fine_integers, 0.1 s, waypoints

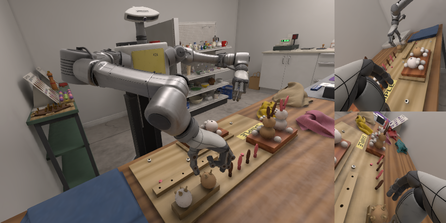R 779 -184 104, 0 0 -100, 42 91 0, 57, tips 13 14 134, 26 88 135, 7 88 135, -11 43 71. L 532 274 145, 1 -26 -97, -71 68 -19, 64, tips 12 -11 134, 25 -91 135, 7 -91 135, -11 -43 71. Base. Camera 1024 -452 441, -79 47 -39, 55 83 -9
77882,-18433,10443,-6807,-30641,-28,5700,1267,1443,13380,2569,8755,13534,684,8770,13529,-1063,4307,7117,53216,27445,14522,11688,-27898,3691,6390,1198,-1053,13438,2533,-9052,13548,669,-9074,13548,-1061,-4329,7097,0,0,0

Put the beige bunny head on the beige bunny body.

77885,-18486,8843,-6803,-30635,-45,5682,1234,1437,13375,2567,8770,13535,661,8809,13540,-1059,4326,7194,53217,27444,14512,11688,-27895,3696,6367,1180,-1053,13437,2630,-9068,13546,666,-9090,13551,-1058,-4329,7085,-6,-4,-1
